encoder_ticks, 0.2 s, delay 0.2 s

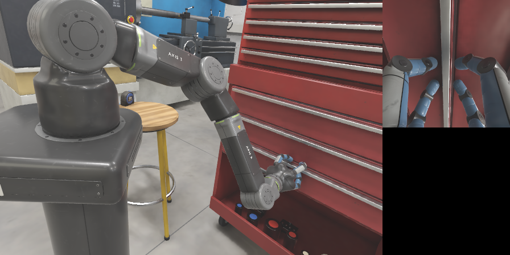R joints 51 102 -35 74 5 -85 79, 260 -623 611, 66 -75 0, -53 -47 71, 42, tips 0 -30 146, 28 0 147, 0 28 147, -28 0 147. Camera -409 -186 1035, 92 -7 -40, -4 -100 8
2627,3212,1652,2892,2108,1078,2944,42,0,-30,146,28,0,147,0,28,147,-28,0,147

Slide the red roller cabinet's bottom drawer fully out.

2620,3219,1642,2883,2119,1087,2953,28,0,-23,146,20,0,147,0,20,147,-20,0,147
